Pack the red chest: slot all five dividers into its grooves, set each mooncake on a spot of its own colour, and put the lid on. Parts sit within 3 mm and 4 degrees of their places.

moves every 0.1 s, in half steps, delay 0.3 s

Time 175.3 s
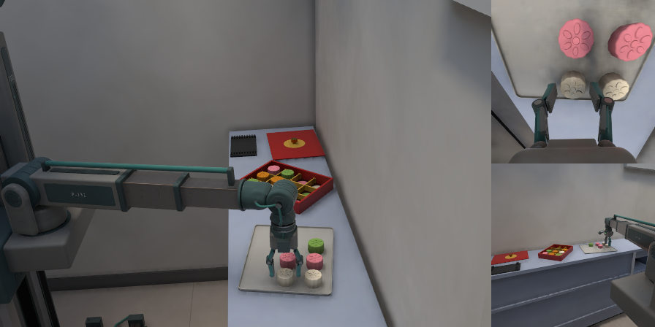C526 R514724544500600500600500492058e490668551

hold
hold
hold
hold
hold
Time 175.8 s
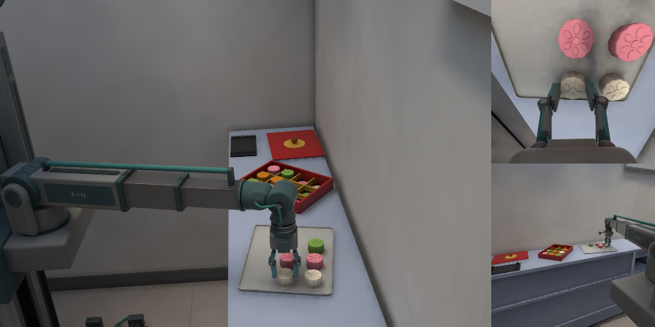C526 R514724544500600500600500492043e490668551

R500486500
R500470504
R502450523
R507436552
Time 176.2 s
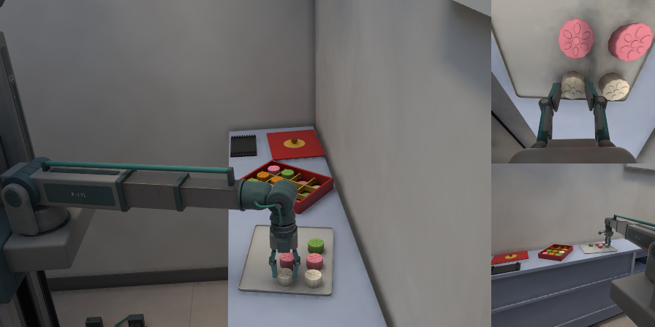C526 R514724544500600500600500492043e490668551

R509438588
R515450615
R514462635
R515472642
